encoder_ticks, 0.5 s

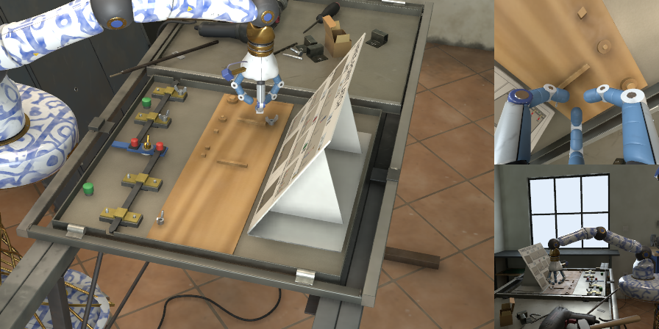R joints -9 59 32 53 -28 76 -75, 626 235 948, -2 0 -100, -34 94 0, 25, tips 0 -20 132, 17 10 132, -18 10 132. Torso joints 543. Base. Camera 1014 -1362 2024, -20 77 -61, 97 26 1
1946,2715,2414,2646,1734,2912,1195,25,0,-20,132,17,10,132,-18,10,132,543,0,0,2048

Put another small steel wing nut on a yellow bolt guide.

1922,2808,2413,2470,1714,2975,1071,24,0,-20,132,17,10,132,-18,10,133,543,0,0,2048
